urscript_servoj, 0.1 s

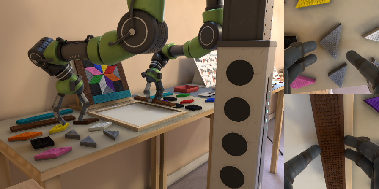R joints 28 -15 100 38 -96 75, 342 -281 46, 0 0 -100, -22 -98 0, 34, tips 0 -25 145, 12 26 147, -12 26 147. L joints 5 -4 92 34 -109 62, 401 192 59, 0 0 -100, -47 -88 0, 44, tips 0 31 145, 12 -30 147, -12 -30 147. Torso joints 816. Base. Camera -227 751 303, 51 -84 -20, -85 -52 0
servoj([0.4810, -0.2620, 1.7454, 0.6706, -1.6717, 1.3120]) # right
rq_move(186) # right
set_thumb([0.000, -0.025, 0.145]) # right
set_index([0.012, 0.026, 0.147]) # right
set_middle([-0.012, 0.026, 0.147]) # right
servoj([0.0937, -0.0656, 1.6005, 0.5996, -1.9020, 1.0776]) # left
rq_move(166) # left
set_thumb([0.000, 0.031, 0.145]) # left
set_index([0.012, -0.030, 0.147]) # left
set_middle([-0.012, -0.030, 0.147]) # left
set_torso([0.816])
set_base([0.000, 0.000, 0.0000])

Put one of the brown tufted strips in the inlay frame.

servoj([0.4814, -0.2569, 1.7386, 0.6757, -1.6682, 1.3111]) # right
rq_move(216) # right
set_thumb([0.000, -0.016, 0.143]) # right
set_index([0.012, 0.017, 0.145]) # right
set_middle([-0.012, 0.018, 0.145]) # right
servoj([0.0935, -0.0666, 1.6017, 0.5997, -1.9021, 1.0779]) # left
rq_move(165) # left
set_thumb([0.000, 0.031, 0.146]) # left
set_index([0.012, -0.031, 0.147]) # left
set_middle([-0.012, -0.031, 0.147]) # left
set_base([0.000, 0.000, 0.0002])
